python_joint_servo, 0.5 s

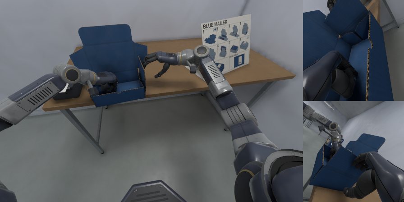R joints 31 68 -47 58 118 -74 -66, 608 -81 908, 13 65 -75, 15 73 66, 64, tips 15 8 124, 21 87 125, 4 86 125, -13 87 122, -28 88 110. L joints 45 84 -85 83 94 -46 -24, 602 118 815, 23 -8 -97, -55 81 -20, 0, tips 21 -44 81, 17 -51 125, 6 -44 74, -10 -40 66, -22 -38 60. Torso joints 381. Base. Head -8 48. Camera 110 -12 1241, 67 -10 -74, -14 -99 0
right.servo_j([0.545, 1.185, -0.828, 1.009, 2.054, -1.292, -1.147])
right.gripper.move(0.064)
right.move_thumb(0.015, 0.008, 0.124)
right.move_index(0.021, 0.087, 0.125)
right.move_middle(0.004, 0.086, 0.125)
right.move_ring(-0.013, 0.087, 0.122)
right.move_little(-0.028, 0.088, 0.110)
left.servo_j([0.778, 1.474, -1.479, 1.443, 1.635, -0.809, -0.422])
left.gripper.move(0.000)
left.move_thumb(0.021, -0.044, 0.081)
left.move_index(0.017, -0.051, 0.125)
left.move_middle(0.006, -0.044, 0.074)
left.move_ring(-0.010, -0.040, 0.066)
left.move_little(-0.022, -0.038, 0.060)
torso.move(0.381)
base.move(0.000, 0.000, 0.000)
head.move(-0.144, 0.832)

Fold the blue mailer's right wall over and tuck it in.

right.servo_j([0.292, 1.311, -0.819, 0.564, 2.177, -1.550, -1.423])
right.gripper.move(0.039)
right.move_thumb(0.016, 0.029, 0.122)
right.move_index(0.021, 0.075, 0.125)
right.move_middle(0.004, 0.080, 0.125)
right.move_ring(-0.013, 0.083, 0.122)
right.move_little(-0.028, 0.084, 0.109)
left.servo_j([0.773, 1.463, -1.496, 1.435, 1.631, -0.818, -0.429])
left.move_index(0.017, -0.052, 0.125)
torso.move(0.380)
head.move(-0.142, 0.832)
